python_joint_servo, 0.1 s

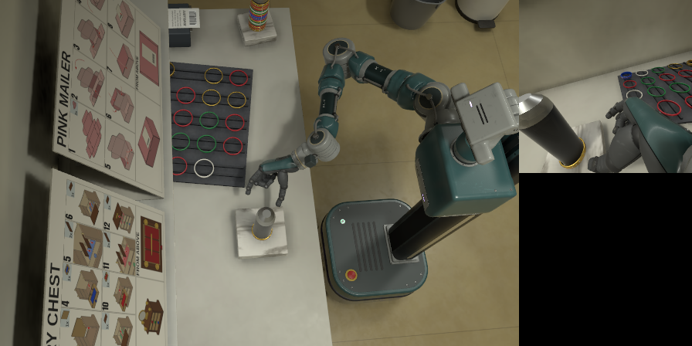R joints 51 49 -66 131 17 -67 124, 518 -19 90, 33 68 -66, 90 -44 0, 51, tips 15 1 125, 14 92 126, 6 44 73, -10 42 61, -21 39 57. Torso joints 622. Base. Camera 687 458 1514, -11 -36 -93, -99 10 8
arm.servo_j([0.892, 0.859, -1.158, 2.278, 0.300, -1.171, 2.159])
arm.gripper.move(0.051)
arm.move_thumb(0.015, 0.001, 0.125)
arm.move_index(0.014, 0.092, 0.126)
arm.move_middle(0.006, 0.044, 0.073)
arm.move_ring(-0.010, 0.042, 0.061)
arm.move_little(-0.021, 0.039, 0.057)
torso.move(0.622)
base.move(0.000, 0.000, 0.000)

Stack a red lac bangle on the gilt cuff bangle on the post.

arm.servo_j([0.891, 0.898, -1.129, 2.283, 0.288, -1.286, 2.231])
arm.move_index(0.015, 0.092, 0.126)
arm.move_ring(-0.010, 0.042, 0.063)
arm.move_little(-0.022, 0.039, 0.058)
